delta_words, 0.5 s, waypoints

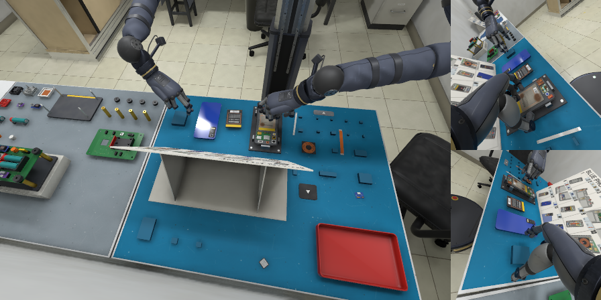R -204 587 527, 1 100 0, 84 -1 -55, 94, tips 15 -8 124, 24 101 126, 6 102 125, -10 40 66, -21 39 60. L 138 590 467, 0 100 8, 98 1 -19, 36, tips 15 -12 112, 15 -82 113, 6 -44 74, -10 -40 66, -21 -39 60. Base. Camera 649, -5 87 49, 100 5 0

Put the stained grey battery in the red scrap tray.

R right 0 open 1t500499500i500500500r500500500l500500500 L left 20 down 29 away 1 tipnear 1 ccw 2 tipright 1 close 1t500500499i500500500m500500500r500500499l500500500 B500500500
